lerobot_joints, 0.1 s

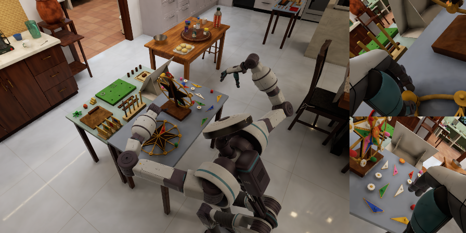R joints -8 71 90 117 91 -99 8, 442 -626 1090, 0 0 -100, 100 0 0, 119, tips 21 -14 152, 30 130 154, 6 130 155. L joints 122 22 -87 93 55 -65 53, 840 -122 841, 5 -1 -100, -91 42 -5, 17, tips 21 -37 153, 33 -75 154, 8 -75 154. Torso joints 274. Base. Camera -61 690 2085, 44 -54 -71, -79 -62 -2
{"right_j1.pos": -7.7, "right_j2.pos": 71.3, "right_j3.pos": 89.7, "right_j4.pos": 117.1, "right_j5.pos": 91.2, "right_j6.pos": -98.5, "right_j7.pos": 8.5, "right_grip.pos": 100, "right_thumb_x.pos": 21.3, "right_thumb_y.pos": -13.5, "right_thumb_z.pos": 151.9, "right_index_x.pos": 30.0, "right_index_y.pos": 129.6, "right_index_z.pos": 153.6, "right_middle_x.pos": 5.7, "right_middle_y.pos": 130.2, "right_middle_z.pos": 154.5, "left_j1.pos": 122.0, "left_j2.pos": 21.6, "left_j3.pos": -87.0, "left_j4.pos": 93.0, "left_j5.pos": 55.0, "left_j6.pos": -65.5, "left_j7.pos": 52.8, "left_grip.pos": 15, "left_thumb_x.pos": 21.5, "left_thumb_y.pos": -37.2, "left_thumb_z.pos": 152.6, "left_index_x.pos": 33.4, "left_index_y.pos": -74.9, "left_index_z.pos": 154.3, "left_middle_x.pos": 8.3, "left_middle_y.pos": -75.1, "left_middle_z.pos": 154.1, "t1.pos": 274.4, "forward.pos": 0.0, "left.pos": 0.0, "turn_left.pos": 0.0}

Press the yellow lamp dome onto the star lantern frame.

{"right_j1.pos": -7.7, "right_j2.pos": 71.3, "right_j3.pos": 89.7, "right_j4.pos": 117.1, "right_j5.pos": 91.2, "right_j6.pos": -98.5, "right_j7.pos": 8.5, "right_grip.pos": 100, "right_thumb_x.pos": 21.2, "right_thumb_y.pos": -13.5, "right_thumb_z.pos": 151.9, "right_index_x.pos": 30.0, "right_index_y.pos": 129.5, "right_index_z.pos": 153.6, "right_middle_x.pos": 5.7, "right_middle_y.pos": 130.2, "right_middle_z.pos": 154.5, "left_j1.pos": 121.6, "left_j2.pos": 21.7, "left_j3.pos": -87.1, "left_j4.pos": 93.0, "left_j5.pos": 54.5, "left_j6.pos": -65.3, "left_j7.pos": 52.9, "left_grip.pos": 2, "left_thumb_x.pos": 22.9, "left_thumb_y.pos": -63.1, "left_thumb_z.pos": 143.6, "left_index_x.pos": 31.1, "left_index_y.pos": -61.1, "left_index_z.pos": 149.6, "left_middle_x.pos": 7.8, "left_middle_y.pos": -62.6, "left_middle_z.pos": 148.3, "t1.pos": 274.4, "forward.pos": 0.0, "left.pos": 0.1, "turn_left.pos": 0.0}
